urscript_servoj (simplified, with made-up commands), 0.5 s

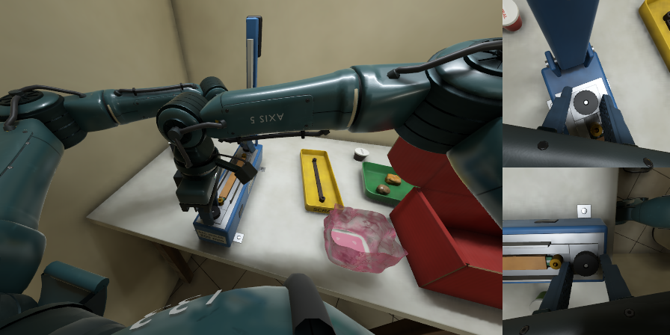R joints 111 -14 -96 88 -69 80 -2, 301 160 96, 0 0 -100, -98 -19 0, 36. L joints 99 44 -95 96 87 -64 21, 566 151 98, 39 -25 -88, -55 -84 0, 37. Torso joints 246. Base. Head 14 40. Camera 112 21 403, 74 19 -64, 25 -97 0
right: servoj([1.9402, -0.2366, -1.6717, 1.5339, -1.2001, 1.4021, -0.0436])
right: rq_move(171)
left: servoj([1.7325, 0.7647, -1.6636, 1.6827, 1.5132, -1.1206, 0.3734])
left: rq_move(170)
set_torso([0.246])
set_base([0.000, 0.000, 0.0000])
set_head([0.2507, 0.7010])

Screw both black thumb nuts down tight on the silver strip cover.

right: servoj([1.9912, -0.2015, -1.5975, 1.5440, -1.1539, 1.4734, -0.1047])
right: rq_move(164)
left: servoj([1.8239, 0.7590, -1.6493, 1.7118, 1.5606, -1.1993, 0.4453])
left: rq_move(158)
set_torso([0.245])
set_base([0.000, 0.000, 0.0001])
set_head([0.2512, 0.6981])
